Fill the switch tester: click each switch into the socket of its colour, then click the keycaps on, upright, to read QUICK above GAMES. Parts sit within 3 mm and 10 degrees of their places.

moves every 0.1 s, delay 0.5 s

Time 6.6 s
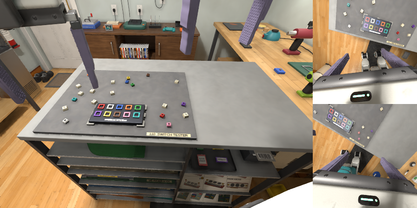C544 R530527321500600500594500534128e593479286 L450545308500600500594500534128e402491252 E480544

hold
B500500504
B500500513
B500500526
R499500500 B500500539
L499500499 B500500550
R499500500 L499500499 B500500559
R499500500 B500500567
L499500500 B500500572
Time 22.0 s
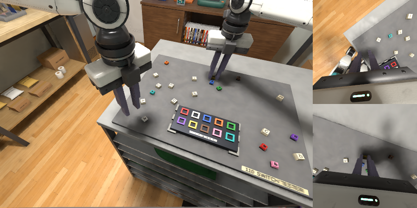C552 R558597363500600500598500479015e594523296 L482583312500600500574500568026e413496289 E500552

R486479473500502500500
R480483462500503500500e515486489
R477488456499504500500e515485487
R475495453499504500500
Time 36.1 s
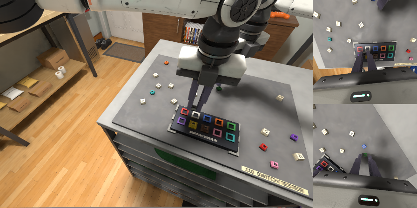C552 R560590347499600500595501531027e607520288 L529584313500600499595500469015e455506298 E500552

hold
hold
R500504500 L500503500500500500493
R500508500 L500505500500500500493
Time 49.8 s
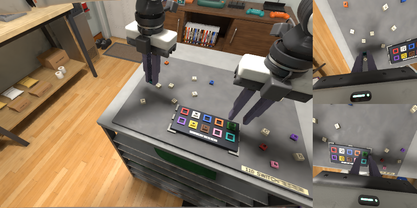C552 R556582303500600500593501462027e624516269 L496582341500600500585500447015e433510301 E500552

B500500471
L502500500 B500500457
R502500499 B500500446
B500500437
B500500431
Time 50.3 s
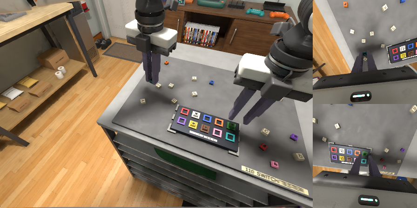C552 R556582303500600500593500462027e624516269 L496582341500600500585500447015e433510301 E500552

B500500428
B500500429
B500500434
L500500500 B500500442
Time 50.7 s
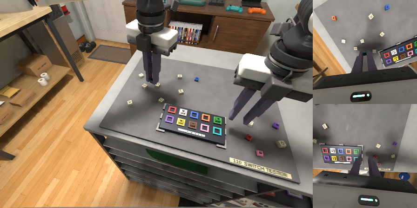C552 R557582303500600500593500462027e624516268 L497582341500600500585500447015e434511301 E500552

B500500453
B500500465
R499500500 L499500500 B500500480
R499500501
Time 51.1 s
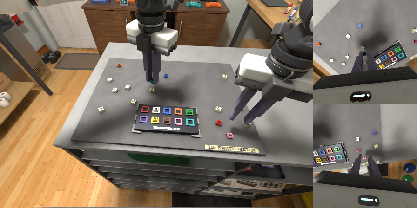C552 R557582303499600500593501462027e624516268 L497582341500600500585500447015e434511301 E500552

L498500500
hold
R500500500
hold
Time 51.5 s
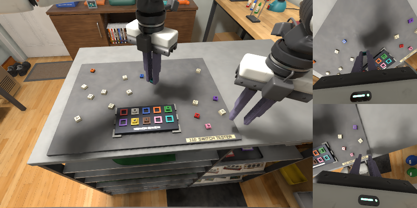C552 R557582303499600500593501462027e624516268 L497582341500600500585500447015e434511301 E500552

hold
hold
R498502512500499500500 L505500488500510499500
R496504526500497500500 L510501475500521499500
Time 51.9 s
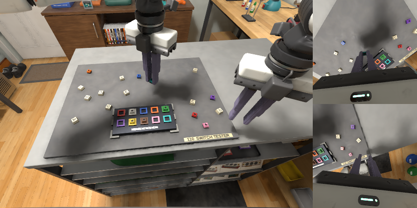C552 R557582303500600500593500462027e624516269 L496582341500600500585500447015e433511301 E500552

R493507539500496500500 L514502462500532499500
R492509548500495500500 L518502453500540498500e495498499
R492509550500495500500 L519502451500541498500e498498499
R492508546501495500500 L518501455499537498500e501500500
R494507535501496500500 L513502466499527498500
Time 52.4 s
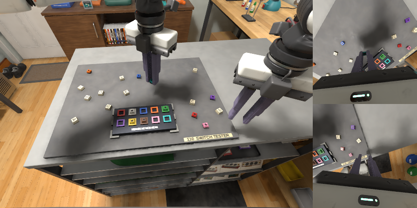C552 R556582305500600500593501463027e623516270 L497582339501600500582499442015e432510301 E500552

R496507522 L508505478499518499500
R498510511502499500500 L504513489499509500500
R500511504 L502518497
R500508500 L500513500
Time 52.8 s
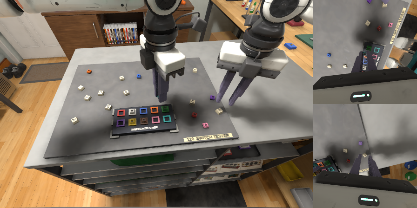C552 R553586324500600499595500469027e614517281 L504583321503600500540499408015e430510300 E500552

R500503500500500500500
hold
L500500500
L500501500500500500492
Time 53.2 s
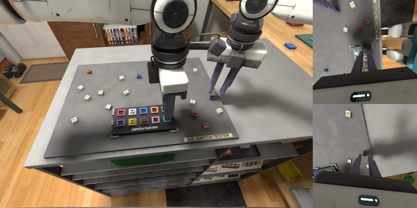C552 R551590335500600499596500473027e608519286 L508586310504600498511498401015e432512301 E500552

R500503500 L500503500500499500492
R499507500500501500500 L500506500500499500492
R499508500 L500508500
R500507500 L500509500
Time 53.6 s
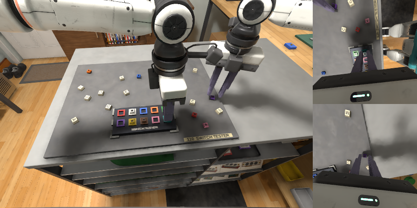C552 R551592335500600500596500473027e609520286 L508589310504600498511497401015e432514302 E500552

R500505500 L500510500
R500504500e499497500 L500512500
R500504500e499497500 L500513500
R500503501500500500490 L500513500499500500500
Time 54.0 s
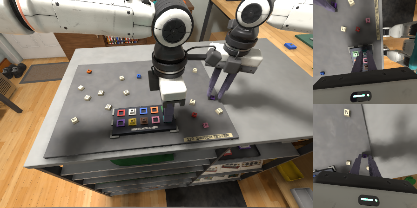C552 R551594335500600500596500472027e609520287 L508591310504600498512497401014e432514302 E500552

L500508500
R500502501500500500486 L500503500
L500500500
L500498500
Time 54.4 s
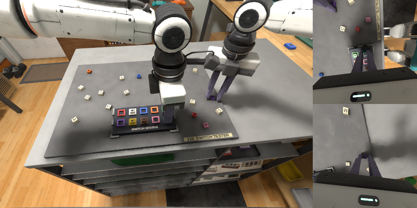C552 R551595335500600500596500472027e608520287 L509593311504600499512498401014e432516303 E500552

hold
hold
hold
L500500500500500500510
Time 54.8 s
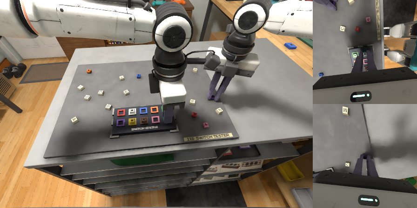C552 R551596335500600500596500472015e608520287 L508592310503600498512497401014e432515302 E500552

L500500500500500500505e500496499
hold
hold
hold
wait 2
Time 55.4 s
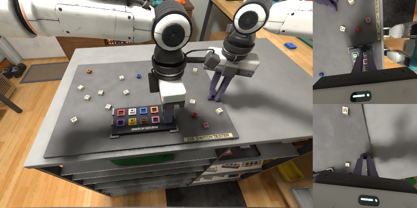C552 R551596335500600500596500472015e608520287 L508592310504600498512497401014e432516302 E500552

L500499500501500502500
L500498500503500504500
hold
L499501500
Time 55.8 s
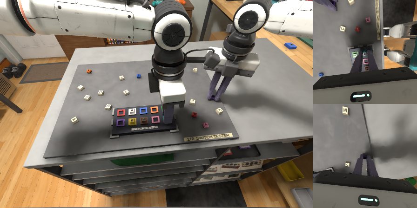C552 R551596335500600500596500472015e608520287 L508592310504600498512497401019e432514302 E500552

hold
L500501500500500500481
hold
hold
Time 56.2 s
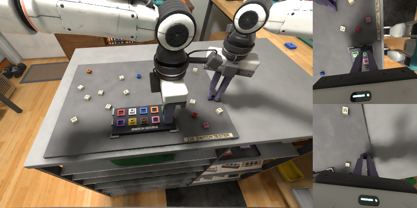C552 R551596335500600500596500472015e608520287 L509591310501600500512499401019e434513302 E500552

hold
hold
hold
L500503500
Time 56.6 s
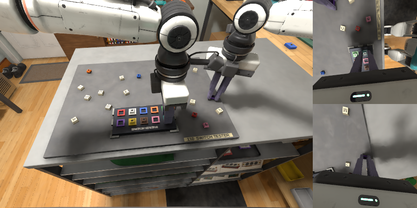C552 R551596335500600500596500472015e608520287 L508592310500600500512500401019e434513302 E500552

L500509500
L500512500
L500514500
L500511500
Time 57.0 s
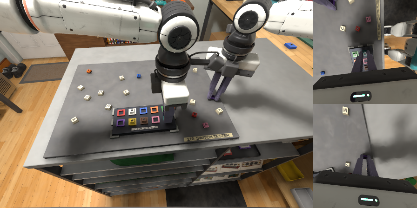C552 R551596335500600500596500472015e608520287 L508592310500600500512500401014e434513302 E500552

L500504500
L500500500
L500498500
L500497500
hold
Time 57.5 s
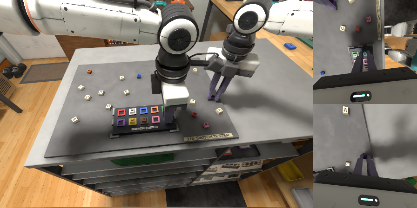C552 R551596335500600500596500472015e608520287 L509593311501600501512501401015e434514302 E500552

hold
hold
R500500500
hold
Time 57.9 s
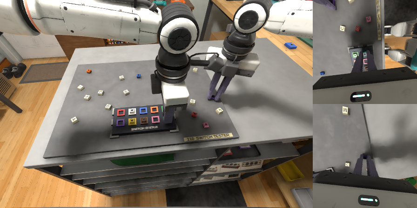C552 R551596335500600500596500472015e608520287 L508592310500600500512500401014e434514302 E500552

L500498500
L500497500
hold
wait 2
L500499500
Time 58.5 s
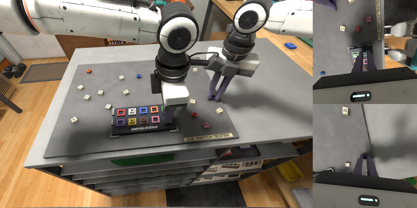C552 R551596335500600500596500472015e608520287 L508592310500600500512500401014e434514302 E500552

L500500500500500500512
hold
hold
hold
hold
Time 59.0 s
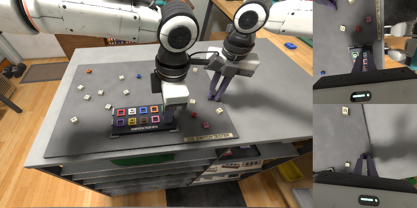C552 R551596335500600500596500472015e608520287 L508592310500600500512500401014e434514302 E500552

hold
L500499500
L500487499
R500498500 L498475501
